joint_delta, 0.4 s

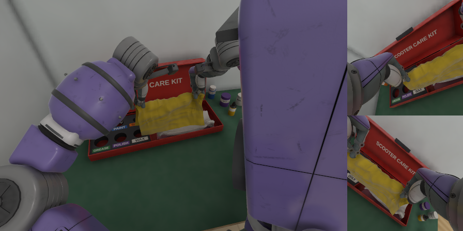R joints 155 49 -81 119 -96 104 -99, 494 -162 201, -1 0 -100, 97 -25 -1, 0, tips 11 51 118, 20 40 122, 2 59 125, -13 47 122. L joints 146 27 -75 97 78 -91 56, 562 14 200, -1 0 -100, -97 25 1, 0, tips 12 -53 118, 20 -43 123, 5 -58 127, -12 -47 121. Torso joints 243. Base. Camera 161 196 550, 58 -45 -68, -61 -79 0

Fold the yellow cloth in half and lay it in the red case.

R500500500500499500500500t509524485i498483489m502486493r500501500 L500500500500500501500500t507476485i498518489m500516492r500500500 B499500499
